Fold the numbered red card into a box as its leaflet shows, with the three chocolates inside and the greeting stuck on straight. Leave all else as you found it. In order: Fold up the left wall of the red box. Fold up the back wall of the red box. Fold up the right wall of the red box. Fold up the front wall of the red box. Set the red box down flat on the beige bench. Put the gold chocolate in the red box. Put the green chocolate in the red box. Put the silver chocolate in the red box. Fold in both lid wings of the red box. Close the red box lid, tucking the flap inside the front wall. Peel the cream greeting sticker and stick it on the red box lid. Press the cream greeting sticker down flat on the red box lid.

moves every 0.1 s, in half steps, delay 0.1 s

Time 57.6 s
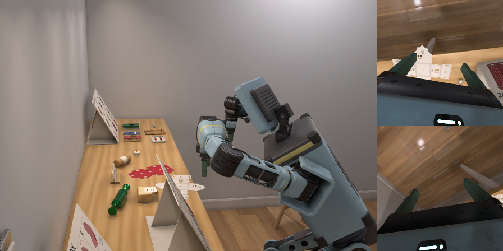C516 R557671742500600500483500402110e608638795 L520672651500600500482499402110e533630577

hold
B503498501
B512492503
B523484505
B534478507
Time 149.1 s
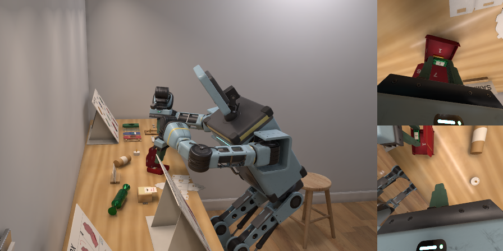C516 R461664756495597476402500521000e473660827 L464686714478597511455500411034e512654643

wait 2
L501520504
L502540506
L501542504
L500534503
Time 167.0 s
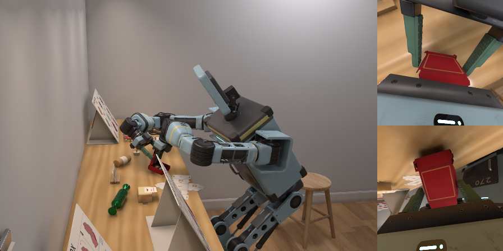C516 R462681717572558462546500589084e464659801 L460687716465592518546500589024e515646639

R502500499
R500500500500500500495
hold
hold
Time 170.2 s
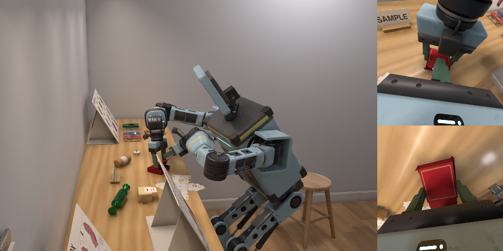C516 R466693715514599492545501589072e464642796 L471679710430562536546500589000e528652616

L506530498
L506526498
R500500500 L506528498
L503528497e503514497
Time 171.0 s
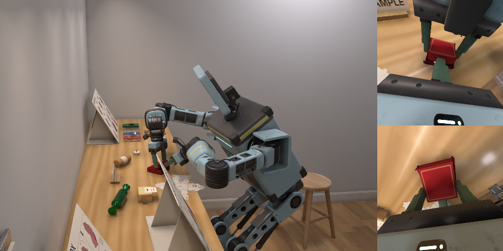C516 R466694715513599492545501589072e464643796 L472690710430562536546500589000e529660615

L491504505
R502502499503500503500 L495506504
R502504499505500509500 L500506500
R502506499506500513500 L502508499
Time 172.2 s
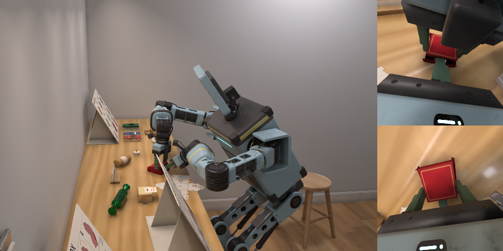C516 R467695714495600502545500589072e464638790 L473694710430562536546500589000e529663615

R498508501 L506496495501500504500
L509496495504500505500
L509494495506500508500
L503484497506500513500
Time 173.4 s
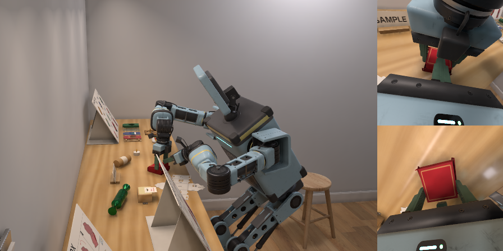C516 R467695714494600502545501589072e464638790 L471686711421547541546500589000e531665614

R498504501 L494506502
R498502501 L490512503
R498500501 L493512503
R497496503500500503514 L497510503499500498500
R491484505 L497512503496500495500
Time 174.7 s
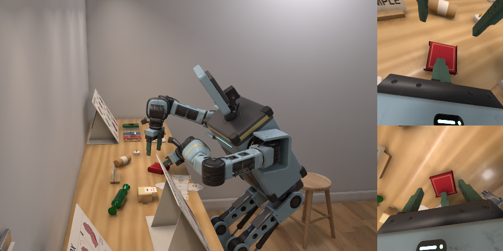C516 R457678720494600502545501589086e466632795 L468692712432565535546501589000e525658619

L508472494495500494500
L510476477489504499500
L511480453478508505517
L510484420465514510500e540456457
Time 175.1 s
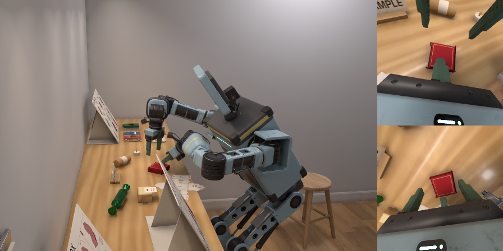C516 R457678720494600502545501589086e466632795 L470686708436570531548505588000e527650617

L509484390452518513500e559448442
L512484368440524515500e574450438
L510486353434528514500e586458438
R500500500 L510488346432530511500e593466443
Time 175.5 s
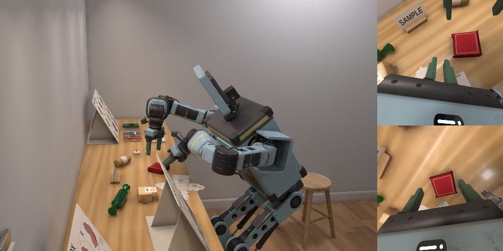C516 R457678720493600502545501589086e466631795 L472682683432572513558542570017e543640603

L510490349432528508500e594478448
L508490363437526504500e584484461
L506492383443522502500
L504494412457516501500
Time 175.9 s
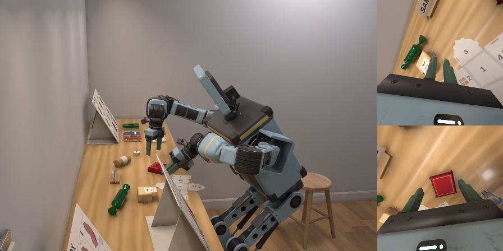C516 R457678720494600502545501589086e466632795 L474680652429570494565570529017e562637594

L503496443474510500500
L500498472486504498500
hold
L500500500500500500500
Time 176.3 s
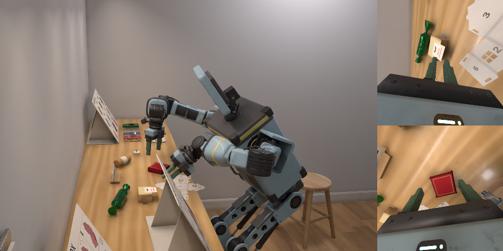C516 R457678720493600502545501589086e466632795 L475679641428568486567573513017e566637592

hold
hold
hold
hold
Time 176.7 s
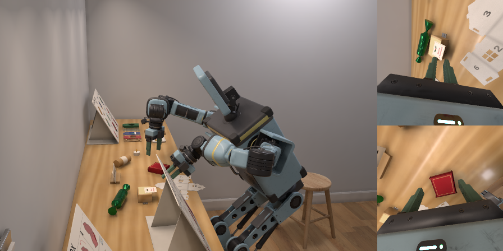C516 R457678720493600502545501589086e466632795 L475679641428568486567573513017e567637592

R503494500494498487500 L500528500499500506500
R506488501488494476496e500506516 L500550497498500510500
R504486502486494470500 L493540495499500508500
R504484502486494473496 L483516495
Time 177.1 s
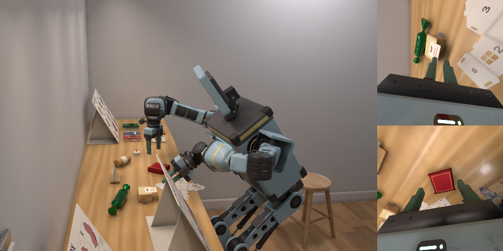C516 R457677720505600497543500590082e466633796 L475685641425565486564576512017e567641592

R503492500492496483500 L478506498
L476504496
L483510495
L490516498e491498505
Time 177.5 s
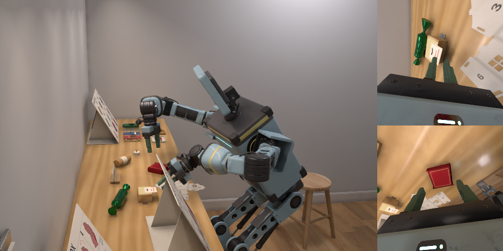C516 R458675720516598492541500591078e465635798 L470687640424564486563577512017e564642592

L494518499e493500503
R501498502 L494514499
L486508498
R500500500 L479504496
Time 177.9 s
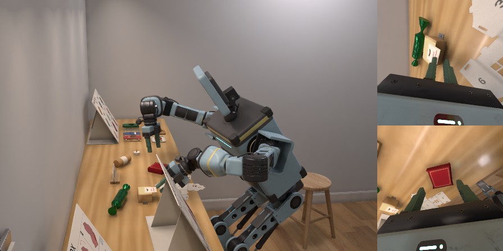C516 R458675720516598492541501591078e465635798 L468690639424564486563577512017e563643592

L476500496
L479498496
L489496499
L496494498500500500493
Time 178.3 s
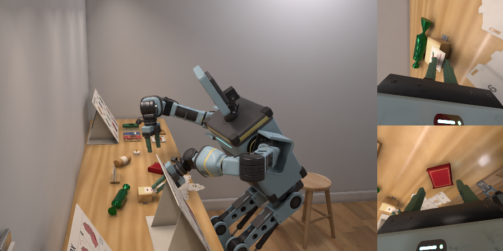C516 R458675720516598492541500591078e465635798 L464690639424564486563577512017e560643594

hold
L500498500
hold
hold
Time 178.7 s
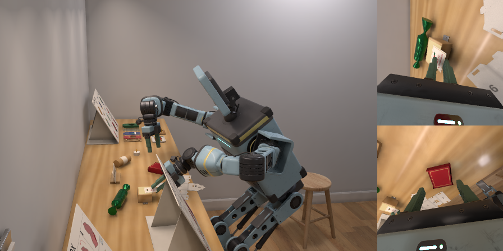C516 R458675720516598492541500591078e465635798 L464690639425564486563577512010e560643594

hold
L497500500500500500497
hold
L500502500500500500495
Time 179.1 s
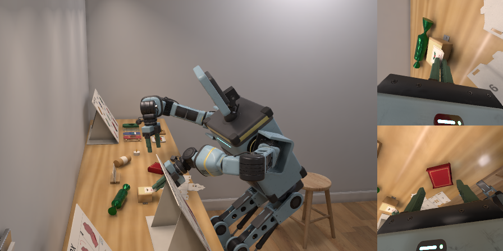C516 R458675720516598492541500591078e465635798 L463689639424564486563577512004e560643594

L500500500
hold
L500496500
L500490500
L500480500500500500500
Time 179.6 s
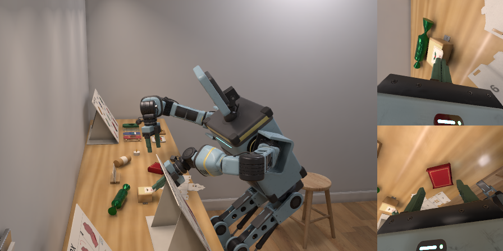C516 R458675720516598492541500591078e465635798 L463689639425564486563577512000e559643594

L497468500
L497452500
L500434500
L511412501e522466498
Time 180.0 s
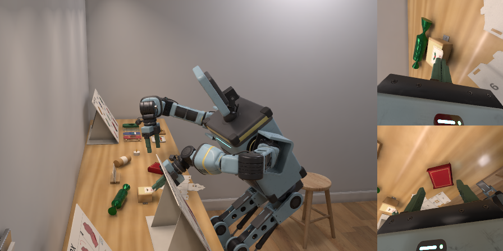C516 R457675720516598493541500591078e465635798 L462686638426566486565575512000e560639594

L529448507e523470497
L523474525500506503500
L520500553500512500500
L514508588501520502500
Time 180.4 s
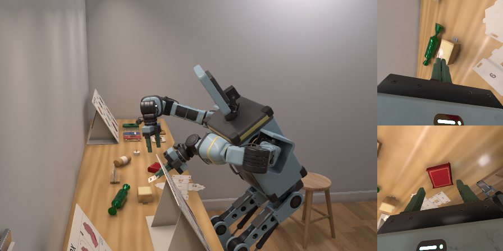C516 R458675720516598493541500591078e465635798 L467675643424564488563577510000e562635594

L511512619503528503500
L504518643505534506500e434500533
L500518656505538509500e419500547
L499520662502540512500e410514557
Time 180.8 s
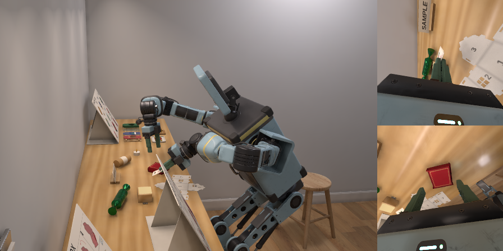C516 R458675720516598493541500591078e466634798 L469678670421561507561579498000e548635602

L497516659501538514500e409526563
L494516646503534516500e418526563
L493512626504528515500e432528562
L497510592503522513500e454522545
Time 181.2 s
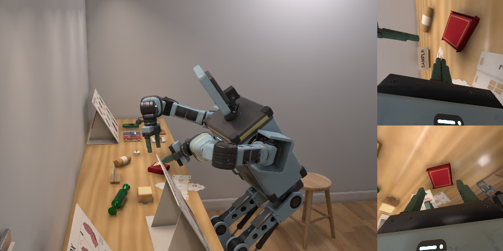C516 R458675720516598493541500591078e466634798 L468682703420553528550585483000e530641616

L498506558502514509500e471518534
R500500500 L497502525501506504500
L498500507
hold
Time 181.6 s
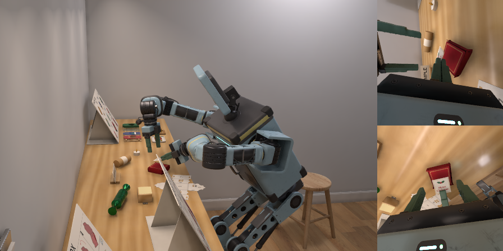C516 R458675720516598492541500591078e466634798 L467683714420548536544587480000e526643620

hold
L500500500
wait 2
R502502499499500498500 L494506502500502500500
R504504499498500494484 L488512504
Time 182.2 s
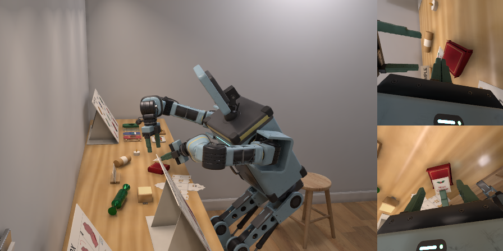C516 R458675720516598492541501591078e465635798 L467683714420548536544588480000e526644620

R507508497495500491500 L485518504500502500500
R509512495494500489471 L490520503
R511516494494500487500 L496520501
R513518494493500485483 L502520499
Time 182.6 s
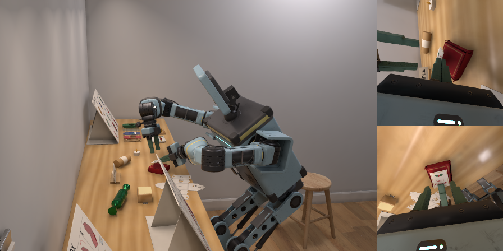C516 R460677719524596488541501591047e465638799 L465687715421548537543588479000e525647621

R513520494494500487500 L506518498
R511522494496500488483 L506512498
R507526497495500491500 L503508497
R503528497497500493483 L502506499
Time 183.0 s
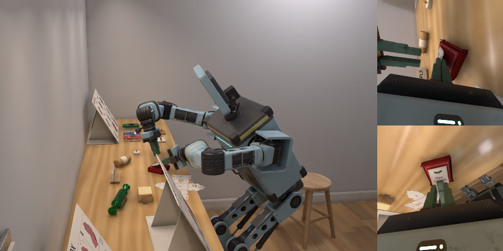C516 R462682718533593485541500591016e464642800 L466690714421548537543588479000e525650620

R500536500
R497542500 L502500499
R496536501
R498524501 L500500500
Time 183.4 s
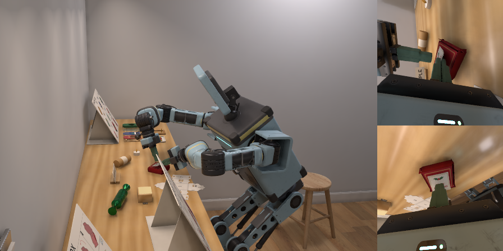C516 R462690718534593484541500591000e464647800 L466691714421548537543588479000e525650620

R498516501
R498514501
R497512500
R498512501
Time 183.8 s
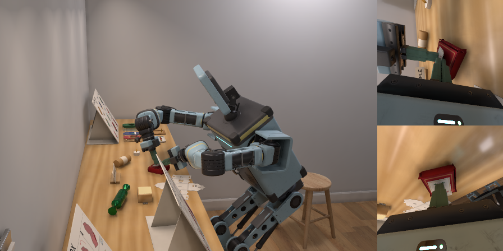C516 R462694718534593484541500591000e464648801 L466691714421548537543588479000e525650620

R498510501
R498510501
hold
L502498499500500500510
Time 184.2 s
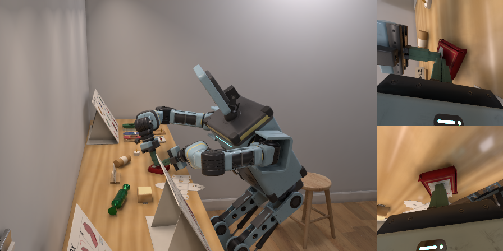C516 R462695718534592484541500591000e464649801 L466691714421548537544588479000e525650620

R498506501 L502498499500500500507
L504498499
L509496495500500500504
L514496492
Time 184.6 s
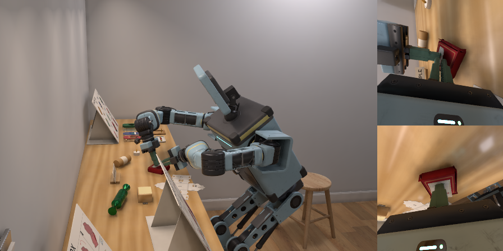C516 R462695718534593484541500591000e464649801 L466691714421548537543588479004e525650620

L521494488e510490490
R500504500 L527490486
R502496499 L534480485498502494500
R505490496 L537468483496500488511
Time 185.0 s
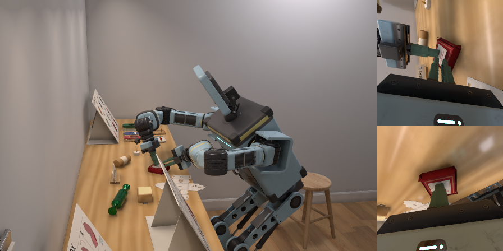C516 R462695718534593484541500591000e464649801 L472689712421549537544587479008e527648617

R511490481 L541456480492500483500
R514496466 L542450479489500480510e531416491
R510504474 L536456484492500483500e529426495
R502510490 L525468490494500487510
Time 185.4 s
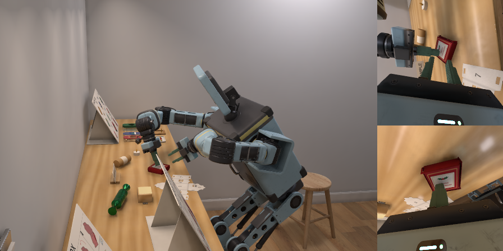C516 R464693713534593484541500591000e463648797 L481679707427560534554580474029e533635614

R500512500 L512484496
R500508500
R500498500 L500500500
R501490504
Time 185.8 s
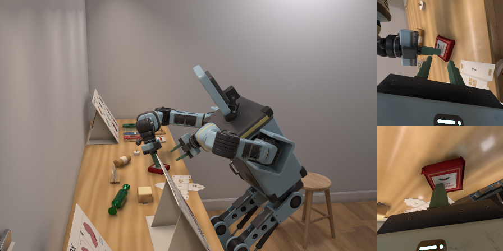C516 R464695713534593484541500591000e463649796 L483676706430564533558577473039e536628614

R511490527
R520496548
R516504536
R506508513
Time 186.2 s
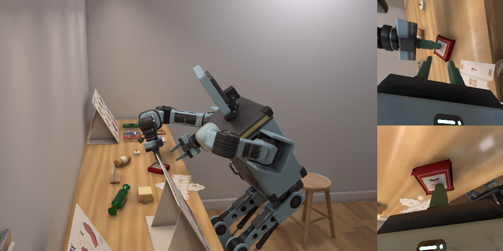C516 R467693720534593484542501591000e464649802 L483676706430564533558577473039e536628614

R500512500
R499510498
R500500500
R502492496
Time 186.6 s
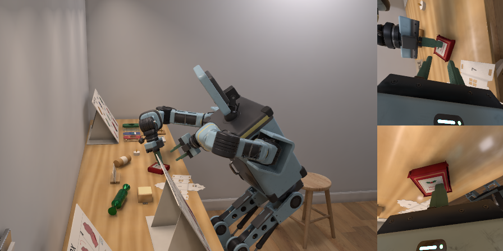C516 R467695720534593484541500591000e464649804 L483676706430564533558577473039e536628614

R512490477
R521494462
R516502472
R504508489
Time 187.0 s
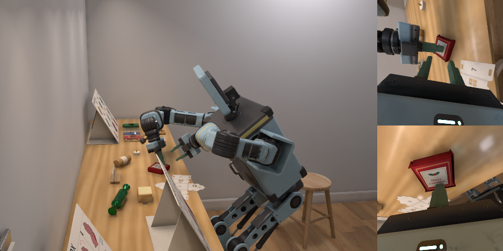C516 R470694715534593484541500591000e463649799 L483676706430564533558577473039e536628614

R500512500e500500500
R500510500e500500500
R500498500e501494504
R498486504
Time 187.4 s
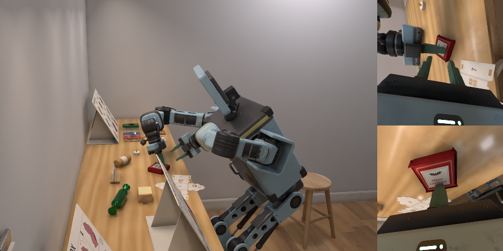C516 R470695715534593484541500591000e463649799 L483676706430564533558577473039e536628614

R488462514
R476440527500500500513
R463424543 L500500500
R454416555500500500527
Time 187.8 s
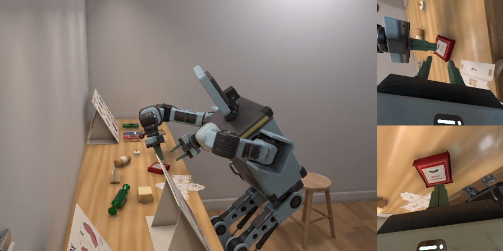C516 R466685719534593484541500591007e464645801 L483676706430564533558577473039e536628614

R459428548
R470450537500498500513
R484474518
R495492507500500500500
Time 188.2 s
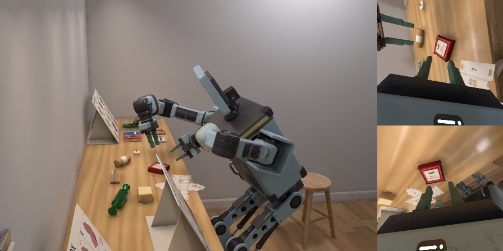C516 R458672728534593484541501591040e466640806 L483676706430564533558577473039e536628614

R500500500
hold
hold
hold
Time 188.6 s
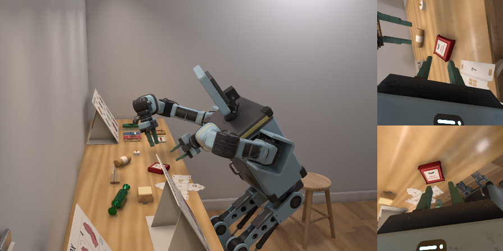C516 R458671728534593484541501591040e466639807 L483676706430564533558577473039e536628614

hold
hold
hold
hold
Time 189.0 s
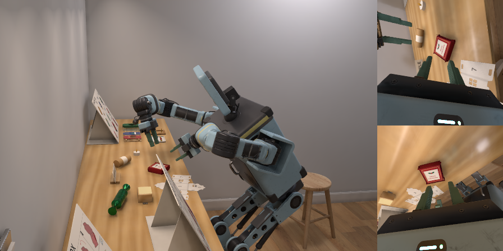C516 R458671728534593484541501591040e466639806 L483676706430564533558577473039e536628614

done
